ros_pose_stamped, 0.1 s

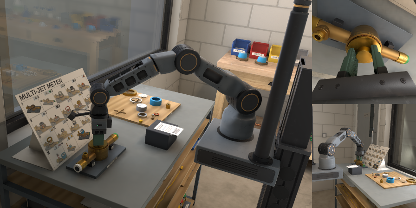R 532 341 88, 0 0 -100, 58 -81 0, 31. Base. Camera -25 1240 694, 32 -87 -38, -92 -39 10
pose: {position: {x: 0.5321, y: 0.3412, z: 0.0882}, orientation: {x: 0.952, y: 0.305, z: -0.001, w: 0.001}}
gripper: {position: 0.0313}
base: {forward: 0.0000, left: 0.0000, turn_left: 0.000}

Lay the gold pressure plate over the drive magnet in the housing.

pose: {position: {x: 0.5321, y: 0.3414, z: 0.0831}, orientation: {x: 0.952, y: 0.305, z: -0.001, w: 0.001}}
gripper: {position: 0.0269}
